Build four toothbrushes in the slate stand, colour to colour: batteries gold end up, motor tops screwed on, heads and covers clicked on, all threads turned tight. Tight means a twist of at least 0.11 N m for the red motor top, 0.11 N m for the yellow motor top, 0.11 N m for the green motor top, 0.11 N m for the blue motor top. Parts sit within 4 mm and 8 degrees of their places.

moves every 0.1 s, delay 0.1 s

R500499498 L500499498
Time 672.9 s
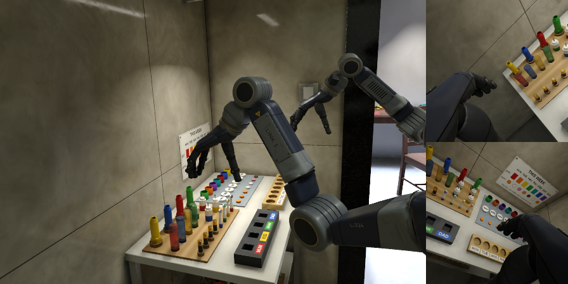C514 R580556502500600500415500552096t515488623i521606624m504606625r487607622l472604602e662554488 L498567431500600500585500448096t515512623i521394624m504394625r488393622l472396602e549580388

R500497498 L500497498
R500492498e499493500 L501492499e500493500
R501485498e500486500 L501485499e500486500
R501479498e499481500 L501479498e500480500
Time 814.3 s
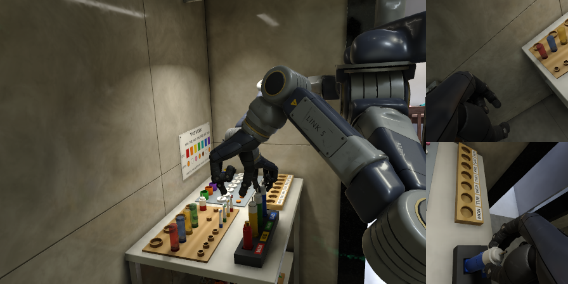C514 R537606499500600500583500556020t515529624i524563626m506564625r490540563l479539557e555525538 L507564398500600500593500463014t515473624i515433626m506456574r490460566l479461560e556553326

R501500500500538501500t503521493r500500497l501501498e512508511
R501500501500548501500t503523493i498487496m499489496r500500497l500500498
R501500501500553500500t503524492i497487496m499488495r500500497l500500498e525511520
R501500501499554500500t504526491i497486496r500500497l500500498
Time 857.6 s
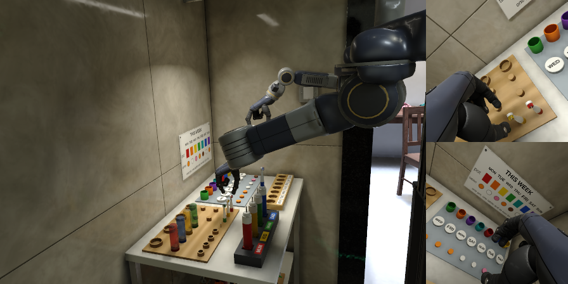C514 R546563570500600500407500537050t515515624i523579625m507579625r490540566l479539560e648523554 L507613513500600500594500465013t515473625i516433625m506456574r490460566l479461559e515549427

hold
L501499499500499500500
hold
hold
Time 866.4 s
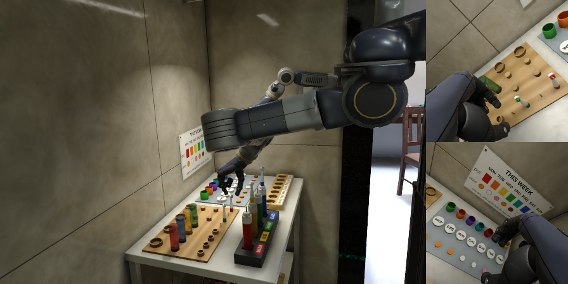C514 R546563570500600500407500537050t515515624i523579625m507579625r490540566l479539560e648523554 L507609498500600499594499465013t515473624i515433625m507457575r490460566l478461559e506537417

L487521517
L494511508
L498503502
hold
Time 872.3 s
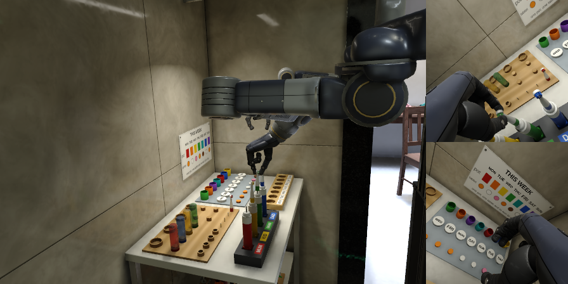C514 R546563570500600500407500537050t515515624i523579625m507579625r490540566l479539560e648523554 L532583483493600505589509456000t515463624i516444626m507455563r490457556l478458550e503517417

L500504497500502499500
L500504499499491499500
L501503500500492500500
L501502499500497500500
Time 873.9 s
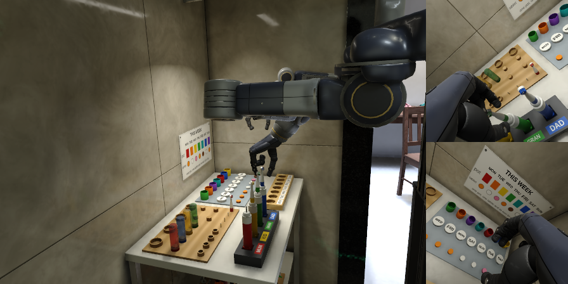C514 R546564570500600500407500537050t515515624i523579625m507579625r490540566l479539560e648523554 L536586486500600500592500460015t515474624i515432626m507456567r490459559l478459554e505519422

L501517498500500500500m499499504r500500504l500500503
L501516498m499500502r500500502l500500502
L501516498m500500502r500500502
L503519498m500500503r500500503
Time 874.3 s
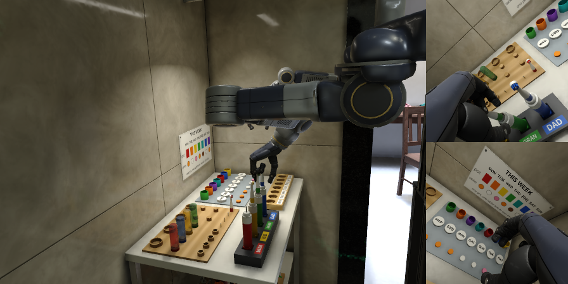C514 R546563570500600500407500537050t515515624i523579625m507579625r490540566l479539560e648523554 L536592486498600501592502460017t515476624i515430626m506457572r490460563l478460558e506523423

L503519497m500499503l501500501
Lm500499503r500500504
Lm500499504
Lr499500505l500501501
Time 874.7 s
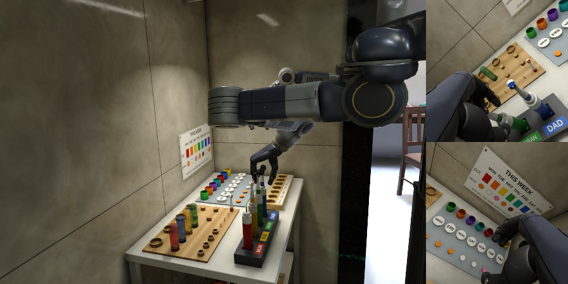C514 R546563570500600500407500537050t515515624i523579625m507579625r490540566l479539560e648524555 L536593487497600500591503460017t515476624i515430626m506457573r490459564l479460559e507524424

hold
L503511496t500499500i500503499m500499501r500501503e499501498
L502498496t500494499i500508498m500500499r500500501l500500499
L500481499t500489498i501512497m500500497r500500498l501500498
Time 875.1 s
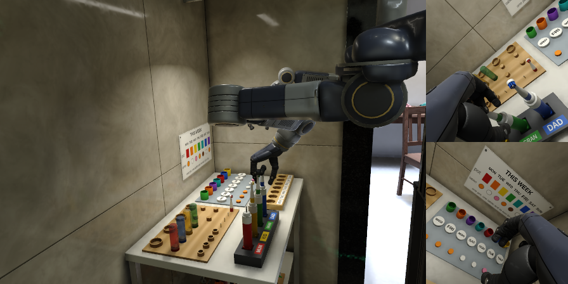C514 R546564570500600500407500537050t515515624i523579625m507579625r490540566l479539560e648524555 L537593486498600499591501460014t515474624i515433625m506456574r490460566l479461559e506523424

L494462507501499498500t501487497i502513497l501500497
L489459517t500503501i500496501m500500499r500501500l501500500e499478498
L481479532501499499500m500500502r500500502l500500502e504488507
L474502543500498500500i498491502r500500502l500500502e507502513
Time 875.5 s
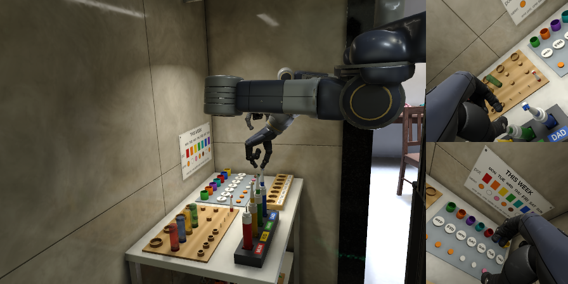C514 R546564570500600500407500537050t515515624i523579625m507579625r490540566l479539560e648524554 L532580492500600500592500461005t516468623i516439624m506456572r490460564l479461558e506517423

L471520545500498500500m500500502e510511518
Re498502501 L472532542e512519519
L475539536501499501500e514523519
L479546530501498501500e517527520
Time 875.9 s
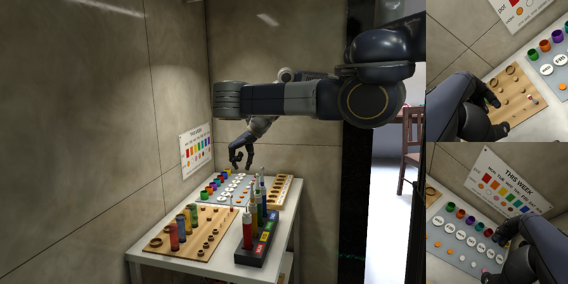C514 R546563570500600500407500537050t515515624i523579625m507579625r490540566l479539560e648524554 L519590511501600499593499463013t515473624i515433625m506456574r490460566l479461559e510521430

L484549525e519528519
L487547520
L491538513
L495527507
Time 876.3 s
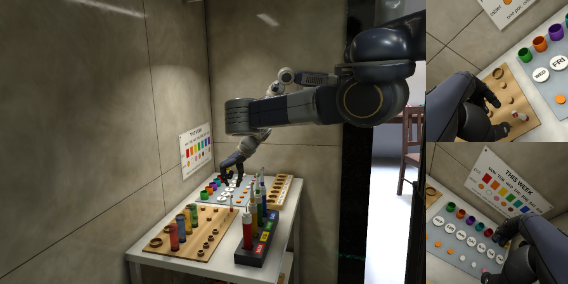C514 R546563570500600500407500537050t515515624i523579625m507579625r490540566l479539560e648523554 L511610522501600499594499465013t515473624i515433625m506456574r490460566l479461559e517532438

L498513502
hold
hold
hold
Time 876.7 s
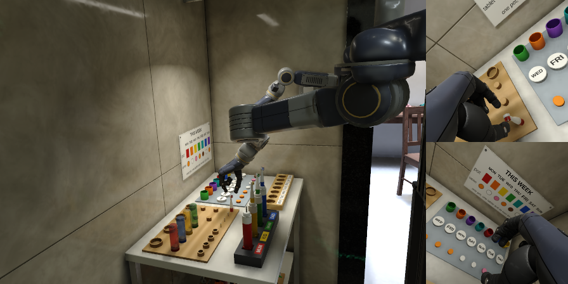C514 R546563570500600500407500537050t515515624i523579625m507579625r490540566l479539560e648523554 L510615523500600500593500464013t515473624i515433625m506456574r490460566l479461559e520537440

L501510499500499500500t500494500i500504500
L501519498
L501513498t500494500i501504500
Lt500495500i501504500
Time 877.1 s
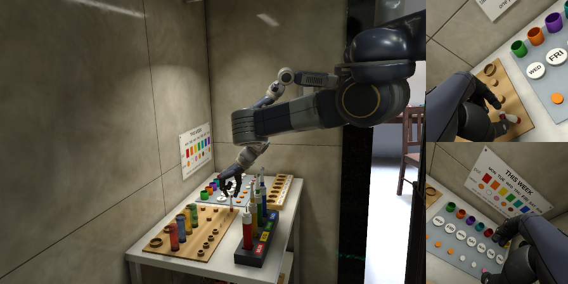C514 R546563570500600500407500537050t515515624i523579625m507579625r490540566l479539560e648523554 L510620523500600499594500465007t515468625i515436625m506456574r490460566l479461559e522539441

L501499499t500496500i501504500
Lt500495500i500504500
Lt500495500i500504500
Lt500495500i500504500
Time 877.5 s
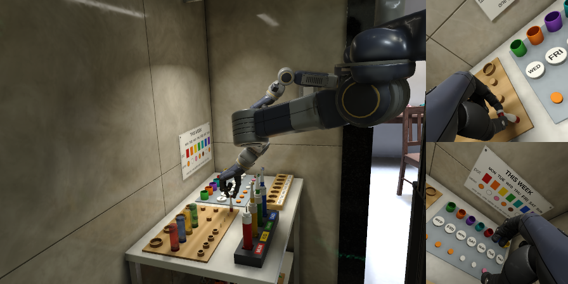C514 R546563570500600500407500537050t515515624i523579625m507579625r490540566l479539560e648523554 L510620523500600500594500465000t515463625i516441626m506456574r490460566l479461559e522540441

Lt500496498i500504498m500500499
L501498498t501491496i502510496m500500497r500500498l500499498
L501489498t501486494i502514494r500500497l501500497e497492499
L500477495i502513496m500500497r500500497l501500497e492486498
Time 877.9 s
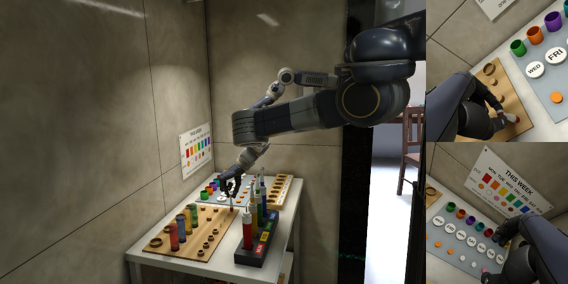C514 R546563570500600500407500537050t515515624i523579625m507579625r490540566l479539560e648523554 L511618523500600500594500465000t515462624i516442625m506456572r490460564l479461557e521539441

L501468482500499500500m500500497r500500497l501500498e481480486
L503463467500498500500m500500497r500500497l500500498e473479475
L503462456500497500500m500500497r500500497l500500498e471479468
L503463450500496500500e473479465
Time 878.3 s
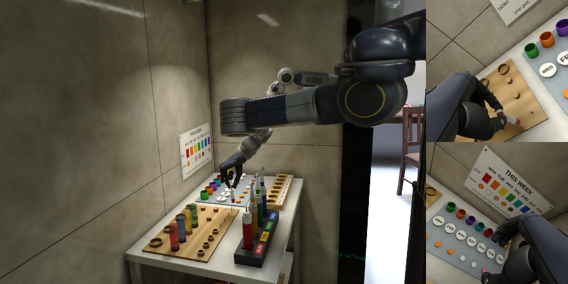C514 R546563570500600500407500537050t515515624i523579625m507579625r490540566l479539560e648523554 L512603511500600500595500468000t515461624i516442625m507456569r490460560l479461554e511529431

L504466447500496500500i502513495m500500497r500499497l500499498e476478464
L505469447499496500500e479479463
L505471446499496499500m500500497l500499498e483481463
L504471445499496499500m500500497r499499498e485483461
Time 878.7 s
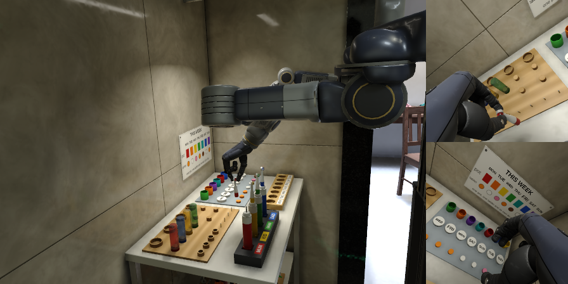C514 R546563570500600500407500537050t515515624i523579625m507579625r490540566l479539560e648524554 L514589488500600501596500473000t515461624i516442625m507456565r490459558l479460552e502520414

L504473443499496500500e489484460
L505476442499496500500e491485458
L505481443500496500500t502487496m500499499r500498499l500499499e494488457
L504487446500496500500e496490456
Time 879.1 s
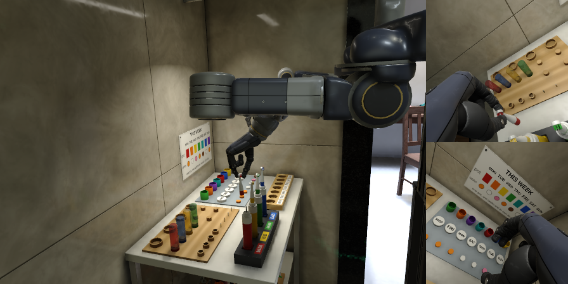C514 R546563570500600500407500537050t515515624i523579625m507579625r490540566l479539560e648523554 L517579463499600501598501479000t515462624i516442625m507456563r490458556l478459551e499514395

L504497457499497499500e499497466
L503506471499498499500e501501479
L502507486
L501503496
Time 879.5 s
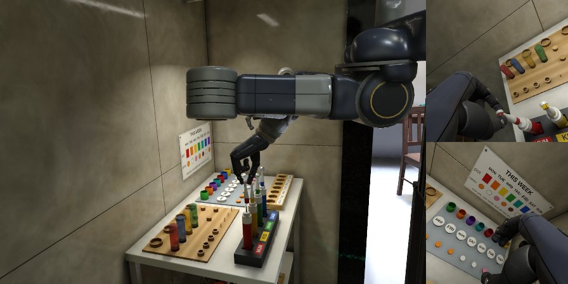C514 R546563570500600500407500537050t515515624i523579625m507579625r490540566l479539560e648524554 L519579450500600500598500482000t515462624i516442625m507455563r490457556l478458551e499513384

L500501499
hold
hold
hold
L502502498501499503500
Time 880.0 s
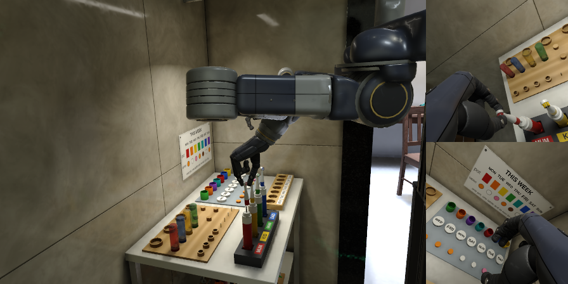C514 R546563570500600500407500537050t515515624i523579625m507579625r490540566l479539560e648524554 L518580450500600500598500482000t515462624i516442625m507455563r490457556l478458551e499513384

L503504498502498506500
L503506499502500505500
L502507499501503502500
L501507498500507500500
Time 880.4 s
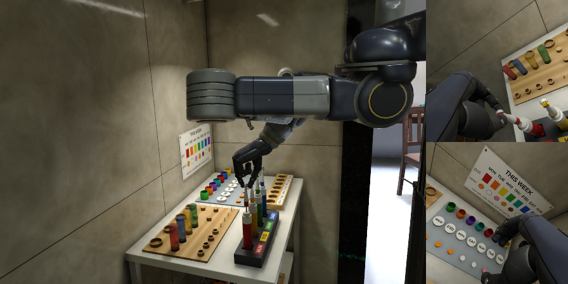C514 R546563570500600500407500537050t515515624i523579625m507579625r490540566l479539560e648524554 L519581450494600502598506483000t515462624i516442625m507455563r490457556l478458551e499515387

L500506497500510500500
L500505497500513500500
L500505498500514500500e502491482
L500504498
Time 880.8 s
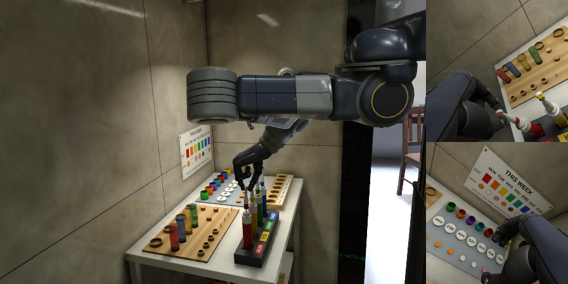C514 R546563570500600500407500537050t515515624i523579625m507579625r490540566l479539560e648524554 L519583450494600503594507466000t515462624i516443625m507455563r490457556l478458551e500512380

L500502498500503499500
hold
L501501499500500500500
hold
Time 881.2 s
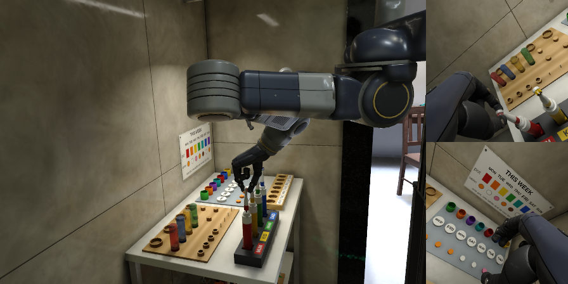C514 R546564570500600500407500537050t515515624i523579625m507579625r490540566l479539560e648524554 L519584450495600503592506461000t515462624i516443625m507455563r490457556l478458551e500512379

hold
L500500498t502490497i502509497
Lt501497499i501503499
Lt500501500i500499500
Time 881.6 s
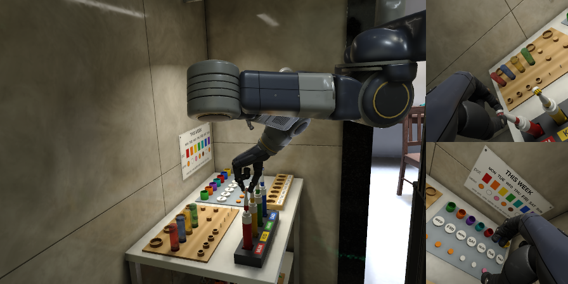C514 R546563570500600500407500537050t515515624i523579625m507579625r490540566l479539560e648524554 L519584450495600503592506461000t515462624i516442625m507455563r490457556l478458551e500512379

L501500499t499502500i499498500
L505501502499500498500t500503500i499497500
L509503506498500497500t500504500i499496500
L510503508498500497500t500511500i499490500m500501505r500502504l500501504
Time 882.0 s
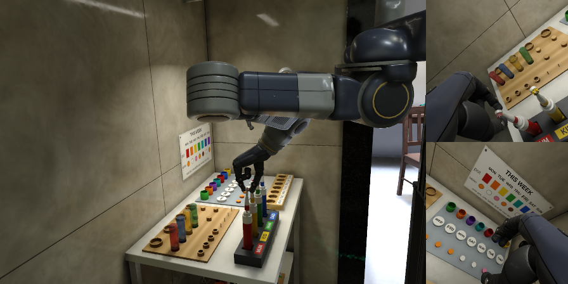C514 R546563570500600500407500537050t515515624i523579625m507579625r490540566l479539560e648524554 L520585451497600502592504461003t515465624i516439625m507455563r490457556l478458551e500512380

L510504507499500497500t500510500i500492500m500501504r500501504l500501503
L507510503499500498500i500495500m500501507r500502507l501502505
L503516500m500500504r500501504l500500503e499508507
L501517498m499500506r500500503l500499503e500508505
